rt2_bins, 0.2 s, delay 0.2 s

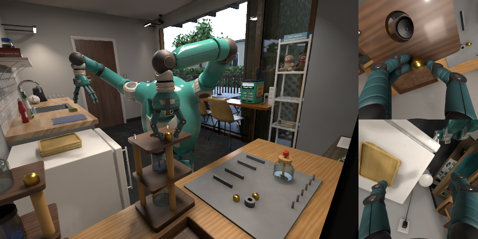R 249 -421 1157, 0 -1 -100, 0 100 -1, 126, tips 0 -75 146, 12 74 147, -12 74 147. L 516 204 1102, 0 0 -100, -48 88 0, 33, tips 0 25 145, 12 -25 147, -12 -24 147. Base. Camera 1029 420 1315, -91 -31 -28, -31 95 -5

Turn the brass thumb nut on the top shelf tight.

0 128 128 128 128 128 128 0 128 128 128 128 128 128 128 128 128 128 128 128 128 128 129 192 128 127 128 128 130 128 128 130 128 128 128 128
